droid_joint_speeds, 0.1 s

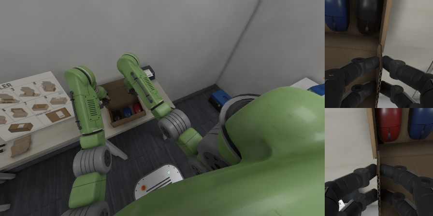R joints -13 -2 85 35 37 -124 -31, 606 -106 942, 33 -3 -94, 9 100 0, 0, tips 18 -7 146, 18 6 146, -18 6 146, -18 -7 145. L joints -14 7 63 57 122 138 52, 609 91 941, 33 2 -94, -5 100 0, 0, tips 19 8 146, 18 -5 145, -18 -8 146, -18 5 145. Torso joints 631. Base. Camera 97 -33 1465, 49 -26 -83, -46 -89 0

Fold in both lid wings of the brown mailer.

[-0.16, -1.09, 0.13, 1.08, -0.65, 0.69, -0.17, 1.00, 0.000, 0.000, 0.000, 0.000, 0.000, 0.000, 0.000, 0.000, 0.000, 0.000, 0.000, 0.000, -0.19, -0.71, -0.19, 1.11, 0.16, -0.71, 0.65, 1.00, 0.000, 0.000, 0.000, 0.000, 0.000, 0.000, 0.000, 0.000, 0.000, 0.000, 0.000, 0.000, 0.000, 0.000, 0.000, 0.00]
